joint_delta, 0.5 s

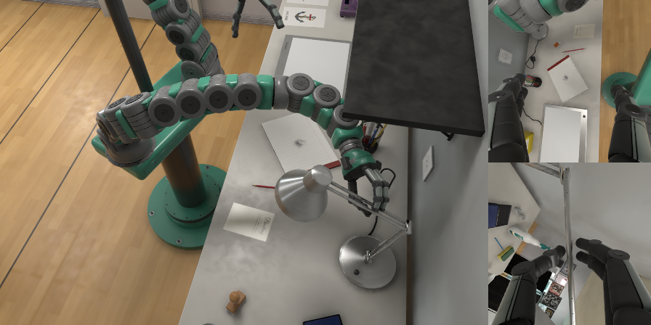R joints 14 19 -28 7 -56 26 62, 897 -131 338, 70 -70 -15, 46 28 84, 15, tips 0 -15 145, 12 17 146, -12 17 146. L joints 15 -10 12 29 6 24 9, 354 187 434, 46 -37 -81, -87 -37 -32, 126, tips 0 75 145, 12 -74 147, -12 -74 147. Camera 933 -625 1167, -37 43 -82, 82 58 -6

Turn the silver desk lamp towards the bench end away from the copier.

R500500500500501500500491t500502500i500492500m500492500
